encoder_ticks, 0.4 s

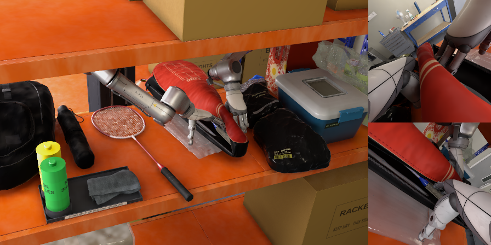R joints 88 61 -112 90 -28 21 103, 663 -149 36, 16 5 -99, 28 96 9, 104, tips 9 -6 134, 27 139 121, 7 146 126, -13 138 121. L joints 79 36 -83 99 49 -57 72, 701 -31 45, -2 -7 -100, -93 37 0, 90, tips 10 3 135, 20 -103 136, 6 -105 135, -11 -100 132. Torso joints 689. Base. Camera 1612 -1269 1064, -57 61 -55, 70 71 5
3048,2738,775,3075,1727,2290,3215,104,9,-6,134,27,139,121,7,146,126,-13,138,121,2946,2459,1102,3170,2606,1395,2862,90,10,3,135,20,-103,136,6,-105,135,-11,-100,132,689,0,0,2048

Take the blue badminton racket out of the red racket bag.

3080,2729,735,3064,1711,2312,3234,104,9,-7,134,27,139,121,6,154,119,-15,140,120,2950,2451,1099,3169,2609,1393,2860,92,10,4,134,24,-105,136,7,-105,135,-11,-100,132,689,0,0,2048
